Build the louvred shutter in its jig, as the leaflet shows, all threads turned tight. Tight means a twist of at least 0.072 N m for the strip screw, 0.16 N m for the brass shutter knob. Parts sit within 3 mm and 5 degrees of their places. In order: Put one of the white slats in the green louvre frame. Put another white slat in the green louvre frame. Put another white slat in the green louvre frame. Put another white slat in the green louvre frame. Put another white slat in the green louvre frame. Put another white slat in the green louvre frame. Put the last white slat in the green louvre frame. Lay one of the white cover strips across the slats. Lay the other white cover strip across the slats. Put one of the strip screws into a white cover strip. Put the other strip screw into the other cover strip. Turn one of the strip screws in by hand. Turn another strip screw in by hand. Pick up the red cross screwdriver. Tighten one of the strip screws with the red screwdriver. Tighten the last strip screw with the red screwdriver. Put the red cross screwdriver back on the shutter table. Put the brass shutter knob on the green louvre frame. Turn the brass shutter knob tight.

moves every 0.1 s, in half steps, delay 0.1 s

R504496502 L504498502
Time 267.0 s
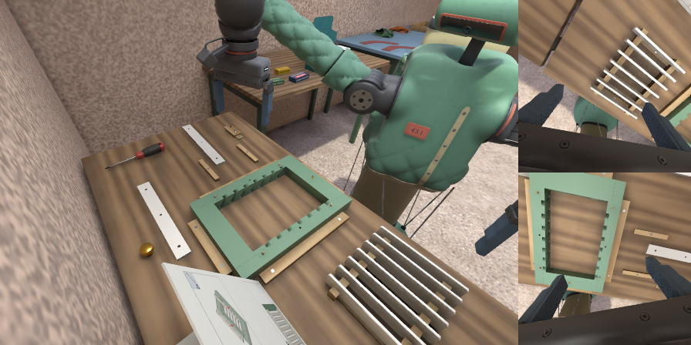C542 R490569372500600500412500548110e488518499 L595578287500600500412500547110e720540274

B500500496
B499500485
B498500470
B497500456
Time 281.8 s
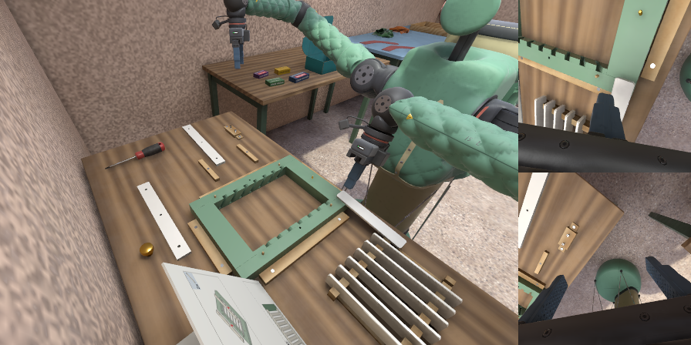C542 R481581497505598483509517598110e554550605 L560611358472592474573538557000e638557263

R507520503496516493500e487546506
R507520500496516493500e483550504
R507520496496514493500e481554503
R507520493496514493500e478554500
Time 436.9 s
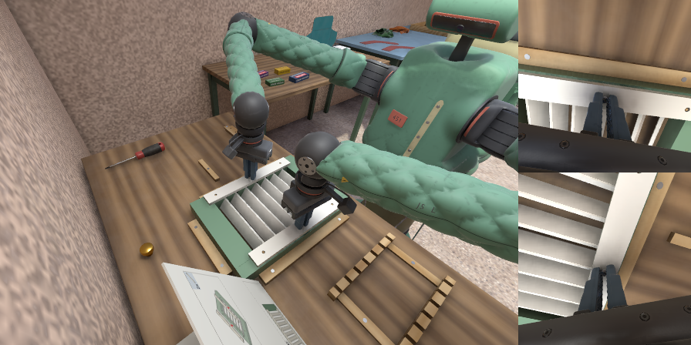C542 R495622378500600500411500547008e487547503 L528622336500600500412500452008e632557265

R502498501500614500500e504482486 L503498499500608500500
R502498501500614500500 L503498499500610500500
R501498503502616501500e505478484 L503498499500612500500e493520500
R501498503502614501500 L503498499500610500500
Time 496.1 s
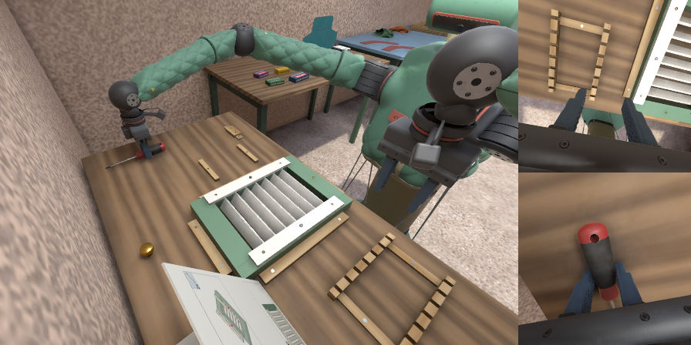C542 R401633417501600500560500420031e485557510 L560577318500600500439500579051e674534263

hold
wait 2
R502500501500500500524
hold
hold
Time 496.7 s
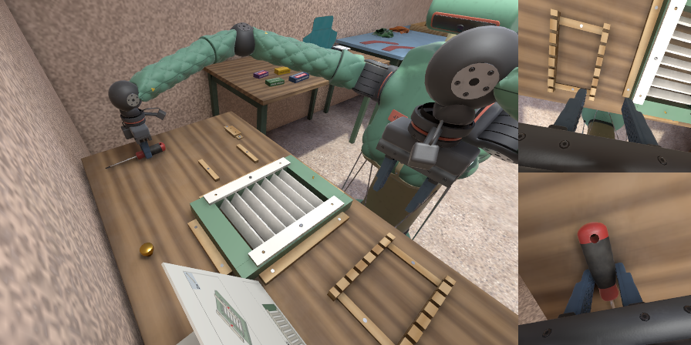C542 R401633417501600500560500420031e485557510 L560577318500600500439500579051e673534263

hold
hold
hold
R503476499
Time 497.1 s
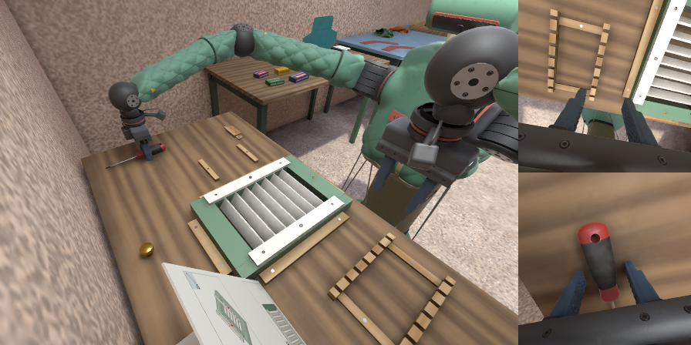C542 R401634417501600500560500420055e485557510 L560578318500600500439500579051e673534263

R503446499
R505418496500484500500
R508408488500452500500
R516426465500430500500
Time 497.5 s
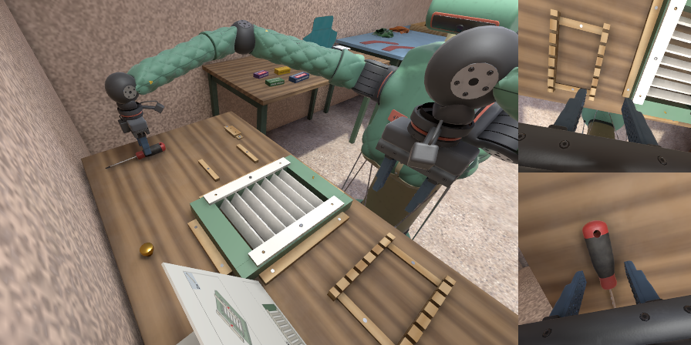C542 R401622416501600500566500425055e486553510 L560577319500600500439500579051e673534263

R526454434500420500500
R536480411500418500500e492500424
R540492402500418500500
R543492397500418500500
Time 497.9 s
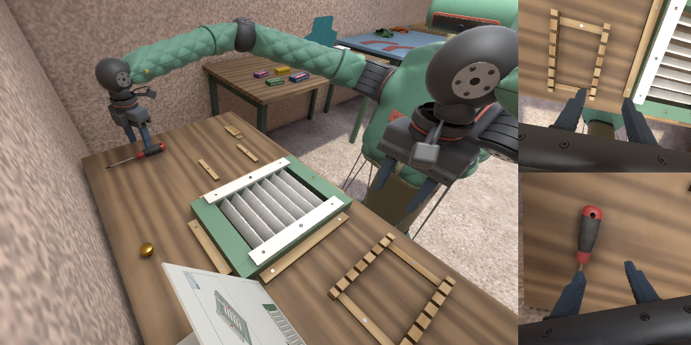C542 R406614402501600500596499473055e486551500 L560578318500600500439500579051e673534263

R544494400500420500500
R545496398500420500500
R541494400497420501500
R541496400498422499500e503516404
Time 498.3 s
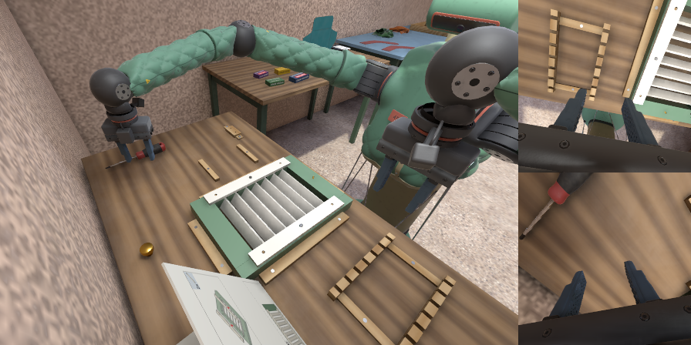C542 R415614381500600501596499529055e485553485 L560577318500600500439500579051e673534263

R541496400500420500500
R542494398499420502500
R541494400499420502500
R539496404500422500500
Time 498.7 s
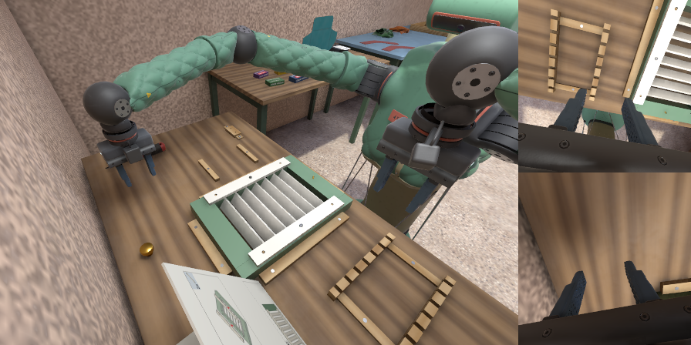C542 R423613359500600500564500577055e487554468 L560578318500600500439500579051e673534263

R540494402500420500500
R540496402498420499500
R541496403498420499500
R540500409499422502500e533522390
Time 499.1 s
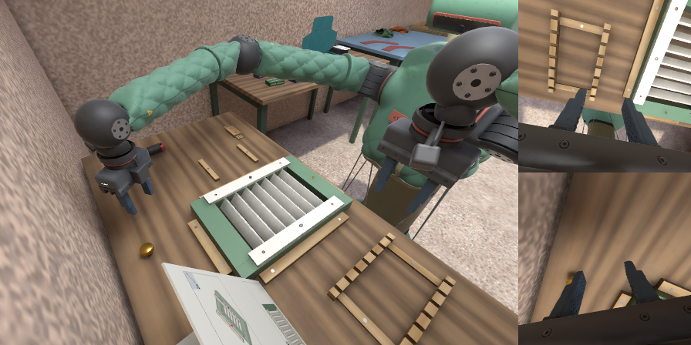C542 R431613338501600500512500599055e490557449 L560578318500600501439500579051e673534263

R536506416499420502500
R525526440499436502495
R514552471500468500500
R504552493
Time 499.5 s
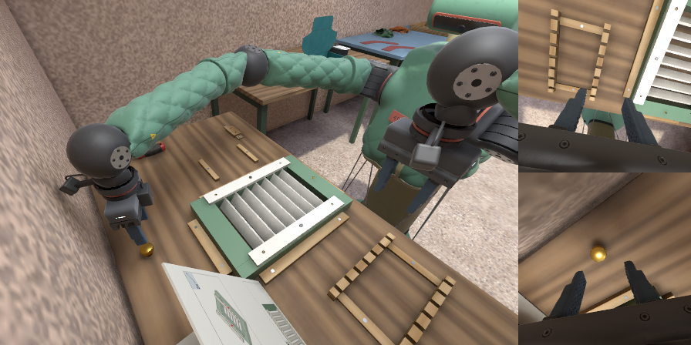C542 R437617323500600500463500593050e494561437 L560578318500600501439499579051e673534263

R502528501
hold
hold
hold
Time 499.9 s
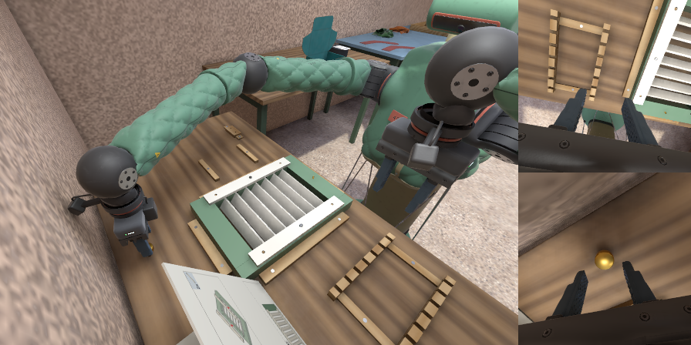C542 R437623322500600500462500593050e494563436 L560578318500600500439500579051e673534263

hold
R499498504
hold
hold
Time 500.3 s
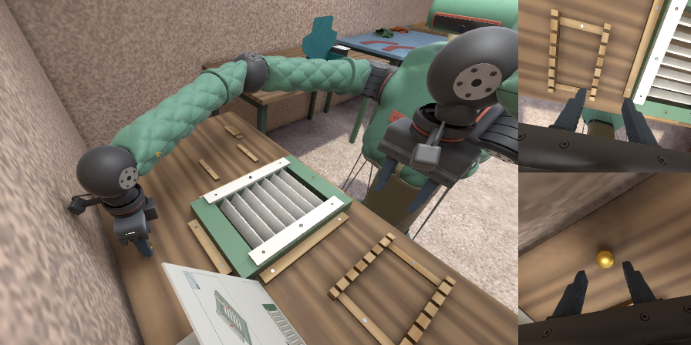C542 R437623322500600500462500593050e494563436 L560578318500600501439500579051e673534263

hold
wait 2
R500496504
R498496506
hold
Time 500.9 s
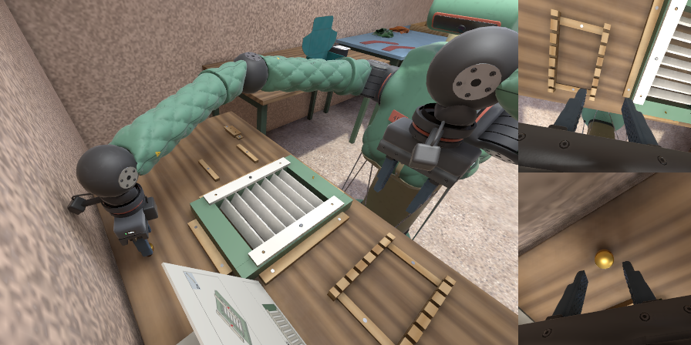C542 R437623322500600500462500593050e494563436 L560578318500600501439500579051e673534263

hold
hold
R496520500
R489540498
